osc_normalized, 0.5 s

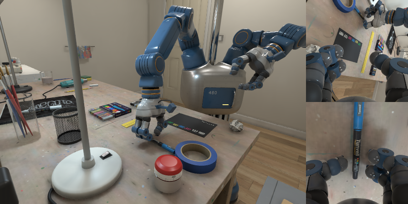R 623 -395 29, 21 4 -98, 70 -70 13, 27, tips 0 -25 107, 15 25 109, -15 25 109. L 540 -91 199, 17 -76 -62, -16 -65 75, 40, tips 0 32 115, 15 -30 118, -15 -30 117. Camera 1102 -403 304, -94 2 -33, 2 100 2

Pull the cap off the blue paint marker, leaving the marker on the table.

[0.011, 0.009, -0.070, 0.000, 0.000, 0.000, 0.59, 0.000, 0.011, 0.009, 0.000, -0.020, 0.000, 0.000, -0.020, 0.000, 0.000, 0.000, 0.000, 0.000, 0.000, 0.000, 0.31, 0.000, 0.000, 0.000, 0.000, 0.000, 0.000, 0.000, 0.000, 0.000]
